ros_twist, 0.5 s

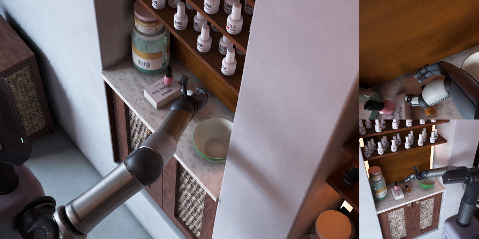R 683 50 102, 25 85 -47, 79 -46 -41, 39, tips 13 14 105, 20 65 105, 5 65 105, -8 34 55. Camera -75 -774 1587, 37 42 -83, 78 -63 3

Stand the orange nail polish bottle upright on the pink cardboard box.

twist: {linear: {x: -0.031, y: -0.033, z: -0.012}, angular: {x: -0.54, y: 0.29, z: -0.35}}
gripper: {position: 0.039}
thumb: {thumb_x: 0.000, thumb_y: 0.000, thumb_z: 0.000}
index: {index_x: 0.000, index_y: 0.000, index_z: 0.000}
middle: {middle_x: 0.000, middle_y: 0.000, middle_z: 0.000}
ring: {ring_x: 0.000, ring_y: 0.000, ring_z: 0.000}
